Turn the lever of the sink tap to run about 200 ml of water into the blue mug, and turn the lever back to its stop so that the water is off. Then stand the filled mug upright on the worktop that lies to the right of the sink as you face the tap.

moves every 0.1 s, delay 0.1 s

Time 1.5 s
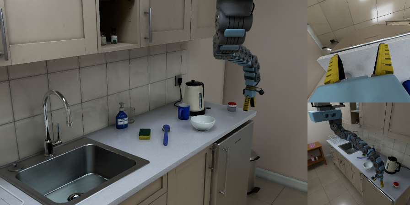C517 R664661762500600500437500422092e634568722

hold
Re499505497
Re499512494
R500501499e500516491
R500501499e502518489
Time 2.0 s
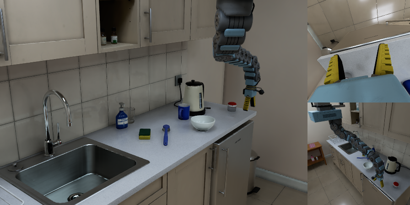C517 R664661762500600500437500422092e634572720

Re503516490
Re504515490
Re506514491
Re506512492
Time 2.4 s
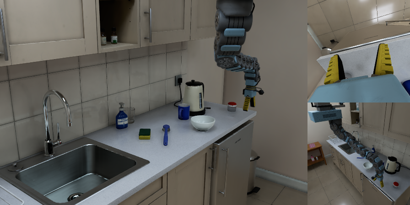C517 R664660763500600500437500422092e635579716

Re506512493
hold
Re505508496
hold
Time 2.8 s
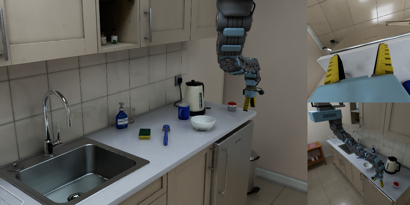C517 R664660763500600500437500422092e637583713

hold
Re502504498
hold
hold
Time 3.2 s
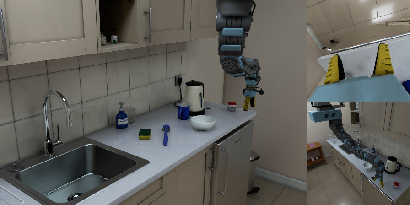C517 R664661762500600500437500422092e638584713

hold
hold
hold
R486499499502503502500
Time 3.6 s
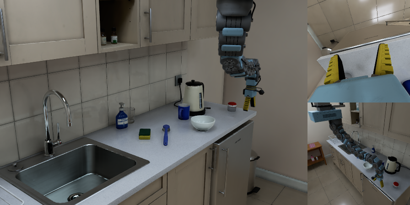C517 R664661762500600500437500422092e638584713

R471498498505507505500
R459500495506510506500
R453498498508512506500e492523466
R448497497509513506500e492518464
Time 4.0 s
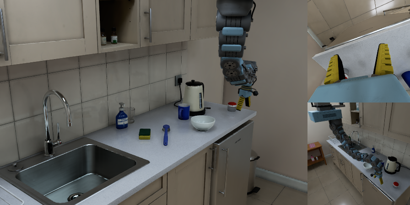C517 R648659762494599511427502432092e634595701

R448495495509513506500e491518464
R448493492509513506500
R448492491509513506500
R449491490509513505500
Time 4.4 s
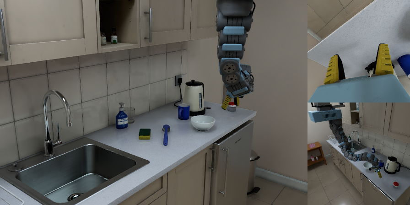C517 R626656759490596526415506448092e628603686

R449491490509512505500
R449491490509511505500
R449490490509511505500
R449491490509512505500
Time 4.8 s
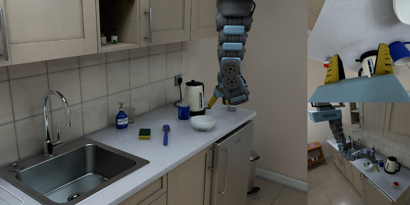C517 R603652754491591541407506465092e615610674

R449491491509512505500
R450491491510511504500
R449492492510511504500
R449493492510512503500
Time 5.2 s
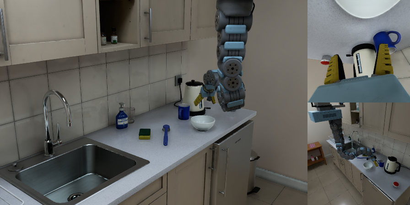C517 R581648750494584554402504482092e599615664

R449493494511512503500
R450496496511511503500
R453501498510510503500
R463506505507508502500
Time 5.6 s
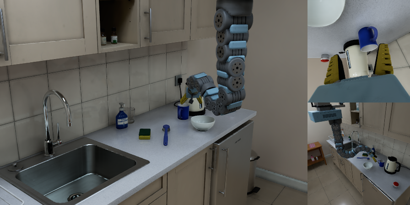C517 R562646749500575566400502498092e586618658

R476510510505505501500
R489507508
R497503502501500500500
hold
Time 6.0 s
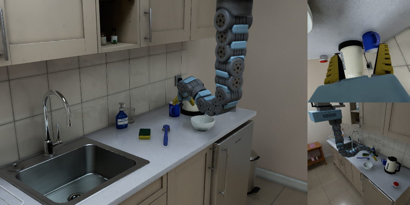C517 R553649752504571570400500505092e575620657

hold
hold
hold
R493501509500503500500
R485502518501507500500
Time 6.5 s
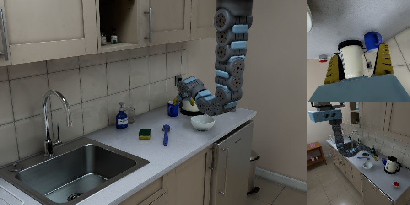C517 R552650753505571570400500507092e574620659

R477500526501510501500
R474503527500512500500
R472500530500513500500
R472501529499513500500
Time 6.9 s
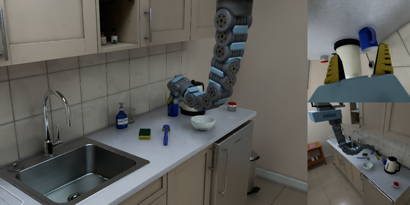C517 R541650765516570569403500523092e557616671

R477501525499512500500
R481500520499510500500
R490501510499506500500
hold
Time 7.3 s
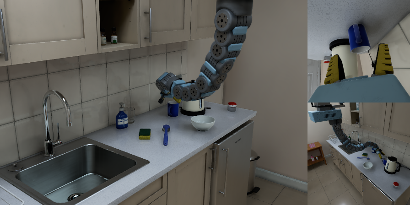C517 R533650774527571566407500537092e544609682

R501500499
hold
hold
hold
R502508510500505500500
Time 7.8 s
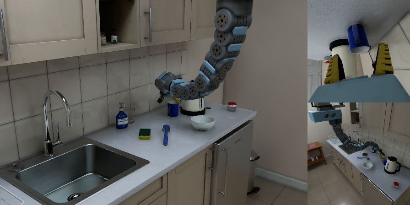C517 R533650774527571565407500537092e544609682

R504517519500509500500
R505520522500508500500
R507522519500506500500
R509520518500504500500
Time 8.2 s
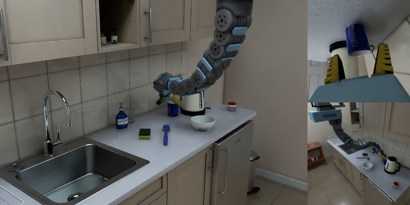C517 R534656781533571563411500546092e540605690

R508516515500502501500
R506512508
R502505504
hold
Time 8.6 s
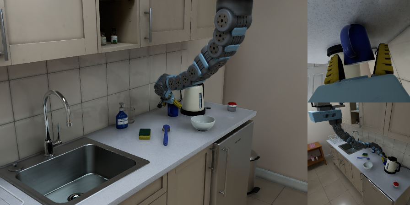C517 R538664787536570561413500550092e539601699

hold
R500500499500500500460
R500500500500500500460
R500500500500500500460
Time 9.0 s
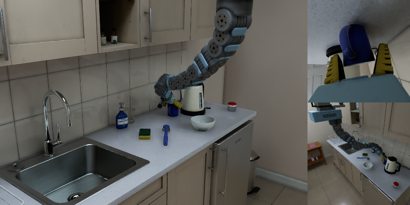C517 R538664787535571561413500550087e539601698

R500500500500500500460
R500500500500500500490
R500499500500500500490
R500499500500500500490
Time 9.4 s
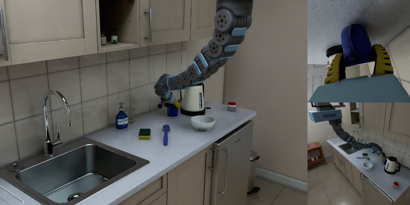C517 R538664787535570562413500550075e539601698

hold
hold
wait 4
R499499501
hold
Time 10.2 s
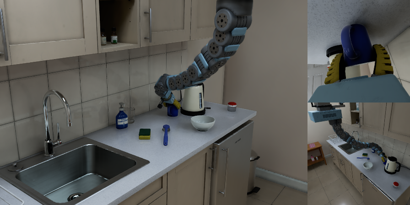C517 R538664787535570561413500550075e539601699

hold
R500499500
hold
R500497500
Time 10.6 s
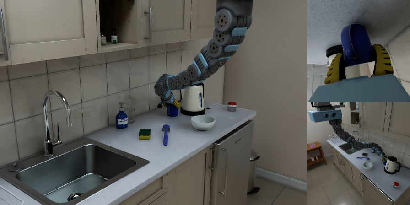C517 R538664787535570562413500550075e539601699

R497488497500498500500
R494479492500496500500
R488477485500493500500
R483479477500491500500
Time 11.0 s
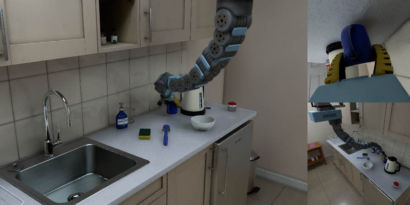C517 R535656784531571563410500544075e542604692

R480482471501489500500
R477486465501486499500
R472489461501483499500
R469492457500483499500
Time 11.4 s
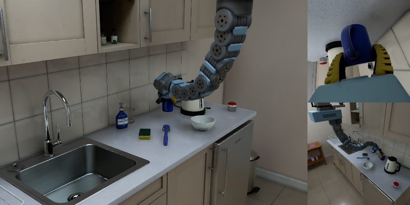C517 R525650769517571569403500525075e544611676

R469494457500482500500
R469496457500482500500
R470498456500482499500
R468497456501482500500e509509469
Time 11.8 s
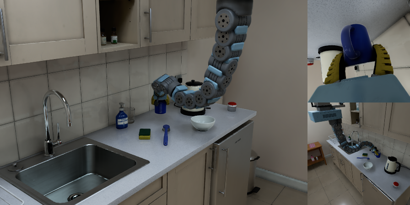C517 R514648752501571570400500501075e546615663

R469498455500482500500
R468496455500481500500
R468497456500481500500
R469496456500482500500
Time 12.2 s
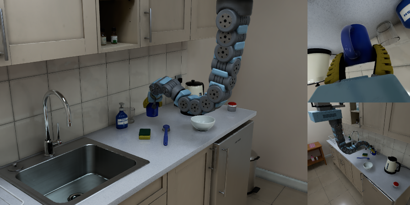C517 R499646730480571568404500471075e551618647

R468495456500482500500
R467496455500482501500
R469496455500482501500
R473497461500484500500
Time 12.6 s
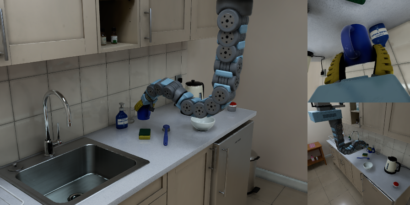C517 R485644710462571560415500447075e552619639

R477498469500487500500
R486499482500492500500
R495499494
hold
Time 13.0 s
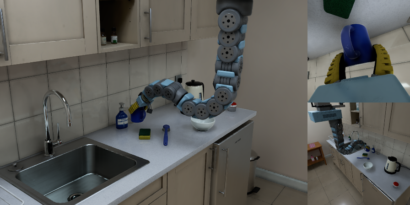C517 R479644702456571555422501437075e552619636

R499499500
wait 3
R500500499
hold
hold
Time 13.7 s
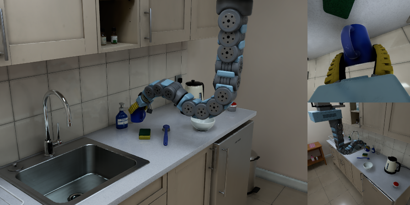C517 R479644702455571555423500437075e552619636

hold
B500503500
B500511500
B500522500
B500533500
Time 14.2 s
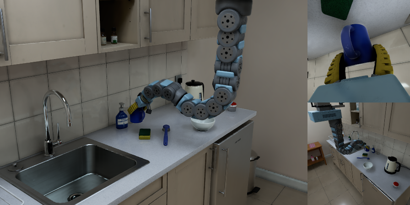C517 R477644698455571555423500437075e549619632

B500544500
B500552500
B500558500
B500562500
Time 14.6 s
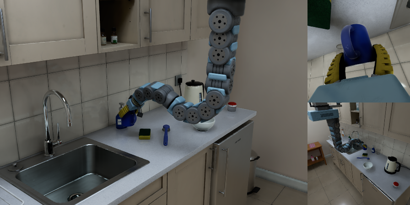C517 R463644681455571555423500437075e536619615

B500565500
B500565500
B500562500
B500557500
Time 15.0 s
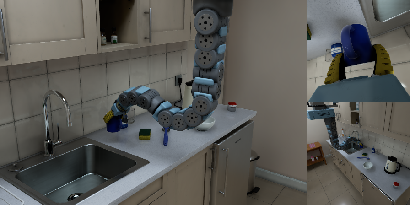C517 R445644659455571555423500437075e518619593

B500551500
B500543500
B500534500
B500523500
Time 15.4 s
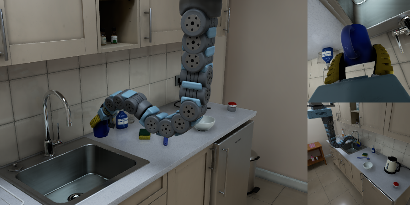C517 R433644645456571555422500437075e508619580

R500499501 B500511500
hold
hold
hold
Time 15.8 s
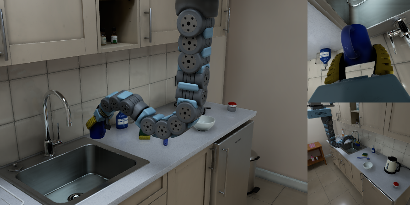C517 R431644641456571555423501437075e503619575

hold
hold
R494510492500495500500
R487521483500490500500
R484530475500486500500
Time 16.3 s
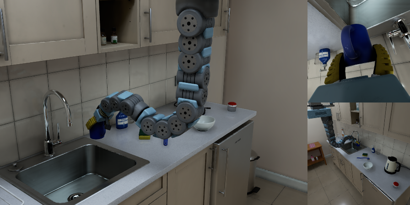C517 R429647639453571553426501433075e505621575

R481533471500483500500
R482536469499482500500
R482536468499482501500
R483535468500482501500
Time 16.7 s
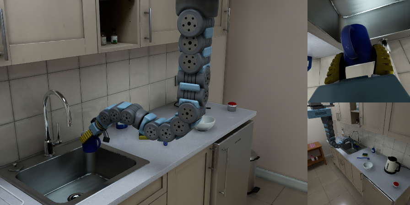C517 R420662627442571540444501417075e508626574

R484537467500481500500
R484537467499481500500
R484538469499482500500
R484538470500482500500
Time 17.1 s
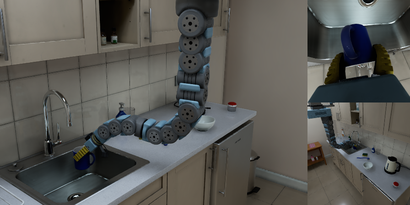C517 R413679613433571522469500405075e509630577

R486540471500483499500
R489541474499485499500
R491540479499488500500
R494531487500492500500
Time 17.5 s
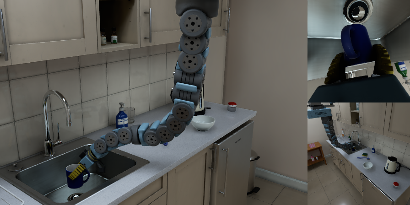C517 R406697601429571505493500400075e502633582

R498523492500496499500
R500515497
R500509500
R500504500
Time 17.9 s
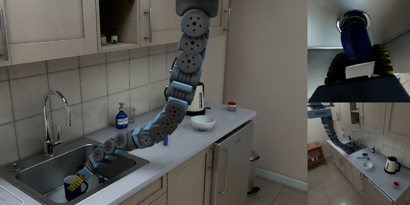C517 R405706598429570501498500400075e498634581

R501502500
hold
hold
R501502500501499499513
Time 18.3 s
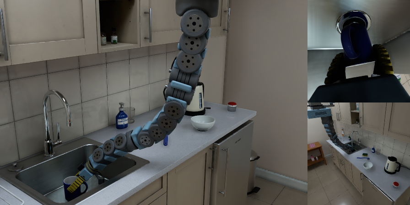C517 R405707598429570501498500400075e499634581

hold
R500501500500500499500
hold
hold
